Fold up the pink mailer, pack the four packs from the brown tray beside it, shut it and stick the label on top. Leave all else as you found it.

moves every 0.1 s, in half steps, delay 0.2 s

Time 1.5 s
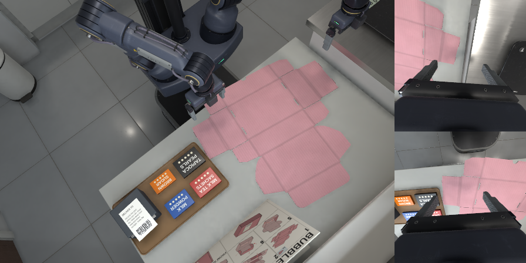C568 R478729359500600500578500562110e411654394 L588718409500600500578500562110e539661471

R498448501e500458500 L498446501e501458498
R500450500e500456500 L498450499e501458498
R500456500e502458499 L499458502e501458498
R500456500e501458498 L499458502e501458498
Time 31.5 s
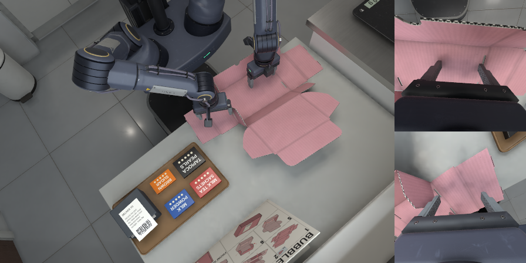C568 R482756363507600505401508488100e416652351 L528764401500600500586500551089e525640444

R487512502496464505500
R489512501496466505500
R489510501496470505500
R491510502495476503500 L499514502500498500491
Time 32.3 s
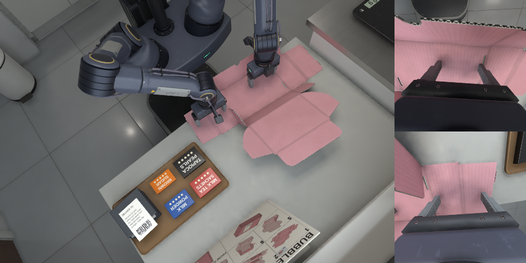C568 R478762363500600500415500448100e418655349 L528763401500600500586500551090e524639445

R498522501 L590452513498476508500
L597464511498474508500
L602468513498472508500
L600472508498474508500
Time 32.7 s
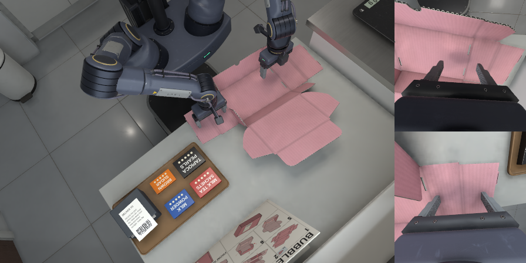C568 R478764363500600500415500448099e419656348 L539749402497600498580504560080e526635457

L598486491498476508500
L594502469498478506500
R497522503 L589516453498482506500
L583522445499484504500
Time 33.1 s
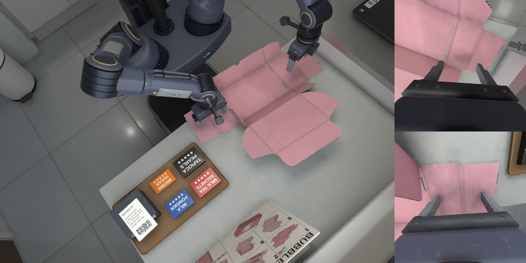C568 R478764363500600500415500448099e419656348 L560744403491600495567509574080e532639460

L569522449499486504500
L554518457498490501500
L529514477498494499500
L507516491
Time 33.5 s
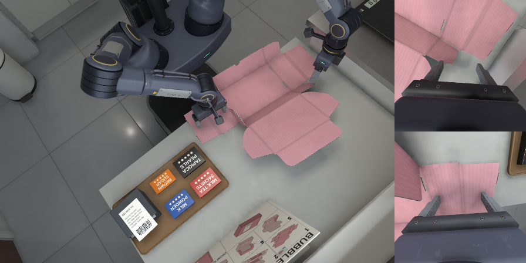C568 R478764363500600500415500448099e419656348 L577748393488599494557512581080e541650449

L495536496
L493554496
L494546498
L495522503500502500500
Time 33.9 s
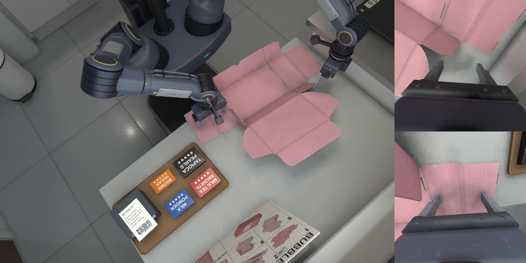C568 R478764363500600500415500448099e419656348 L581752390488599493555513583080e544655446

L488496526499514498500
L483478545499526496500
L478474546500530494500
L475482535500532494500
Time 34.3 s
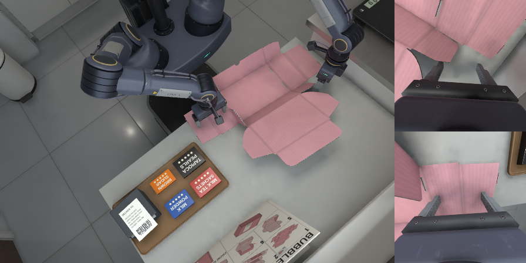C568 R478764363500600500415500448099e419656348 L579758391488599493558512581080e545656445

L476486526500532494500
L474488524502532494500
L465490515502530494500
L455494504500528494500
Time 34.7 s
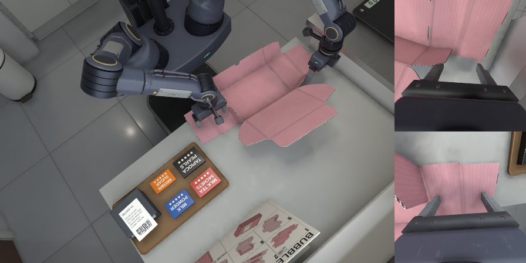C568 R478764363500600500415500448099e419656348 L575754399491599495574510566080e542649452

L447496495500528494500
L447498489499528496500
L442506477499528496500
L441516466499526498500
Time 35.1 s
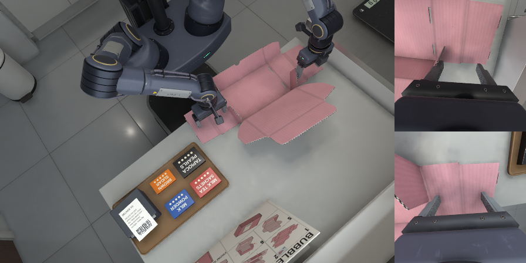C568 R478764363500600500415500448099e419656348 L567752400495600496587506550080e538645455

L448528456497524497500
L460532451497522497500
L475528455497518497500
L486524463497512497500
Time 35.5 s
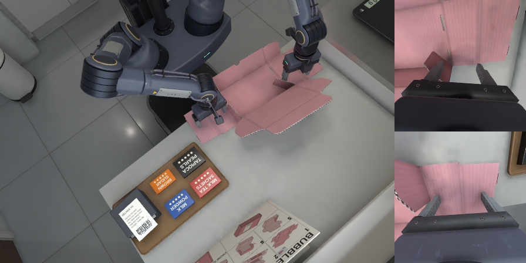C568 R478764363500600500415500448099e419656348 L556755394496600495594506532080e536644451

L493514479498506499500
L499502496
L508482521500494500500
L516468540502488501500
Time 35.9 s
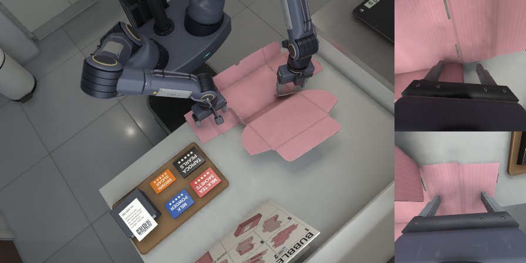C568 R478764363500600500415500448099e419656348 L552760386496600494597505523080e537648445

L513472533502490501500
hold
hold
hold
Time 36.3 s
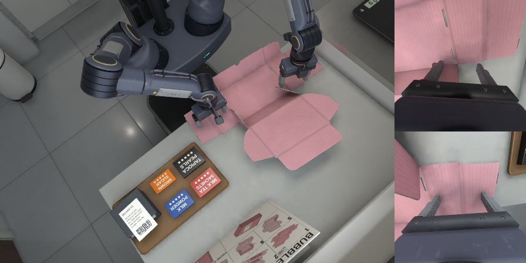C568 R478764363500600500415500448099e419656348 L555755392496600494596505528080e536645450

L537486523
L567476549499502498460
L552484573495512494460
L509500584493524490460
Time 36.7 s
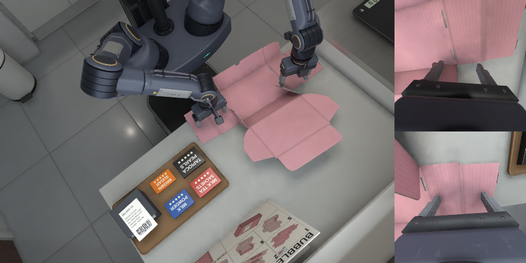C568 R478764363500600500415500448099e419656348 L557754393496600495596505528080e536645451

L483508587491530487500
L477508587491532487460
L471506587491534487460
L465504584491532489460
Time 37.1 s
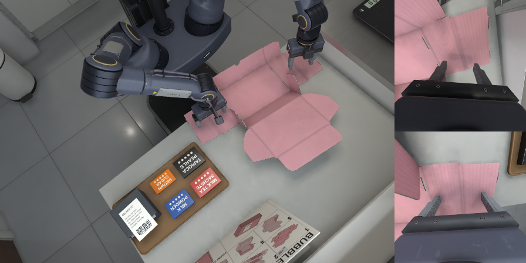C568 R478764363500600500415500448099e419656348 L562753409501600490599500515058e535640464

L460502582491532489471
L456502581491532487500
L451502575491532487500
L447504562493530488500
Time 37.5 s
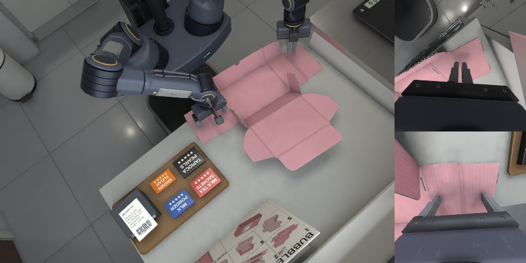C568 R478764363500600500415500448099e419656348 L556754426506598482599492492000e528635478

L437510532493532488500
L434514498493532490500
L468508466498528493500
L511500449505522497500
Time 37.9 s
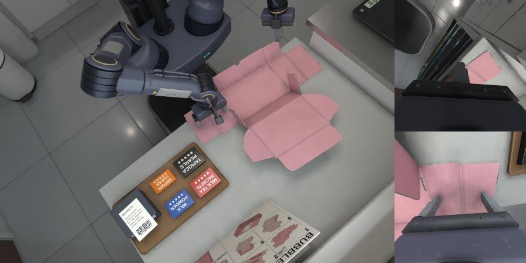C568 R478764363500600500415500448099e419656348 L545755439511596475594482470000e520631487

L526494445508522500500
L518492451508520500500
L513492456508520500500
L507492454510522501500
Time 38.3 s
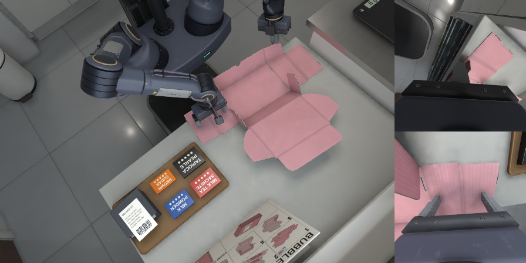C568 R478764363500600500415500448099e419656348 L543756430509596474586479454000e523632483

L498494456510520501500
L487496457508520500500
L481498459506520500500
L477500458508520500500
